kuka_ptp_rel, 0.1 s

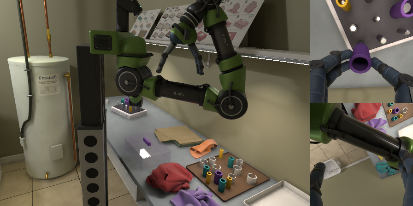R joints 29 79 128 20 115 -14, 233 -342 1480, 0 0 -100, 100 0 0, 126, tips 0 -75 146, 12 74 147, -12 74 147. L joints 76 31 89 -17 -84 -157, 193 815 1032, 0 0 -100, -22 97 0, 30, tips 0 23 145, 12 -23 146, -12 -24 146. Torso joints 674. Base. Camera 37 -1031 1590, 15 94 -32, 99 -15 5

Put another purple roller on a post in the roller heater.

L: PTP_REL {A1 -0.18, A2 -0.37, A3 -0.62, A4 -0.15, A5 0.90, A6 0.43}
L: GRIP(15.1)
